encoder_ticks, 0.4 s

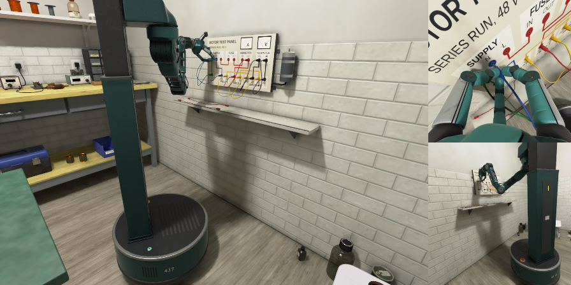R joints -69 49 115 -43 -79 161, 434 422 1118, 83 7 -56, -39 -63 -66, 7, tips 0 -9 151, 11 7 152, -12 7 152. Torso joints 518. Base. Camera -40 -1054 1133, 30 88 -37, 95 -32 1
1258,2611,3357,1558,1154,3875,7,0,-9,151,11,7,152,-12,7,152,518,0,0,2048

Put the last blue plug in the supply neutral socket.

1262,2611,3352,1561,1159,3878,0,0,-2,147,-1,-1,145,2,3,145,518,0,0,2048
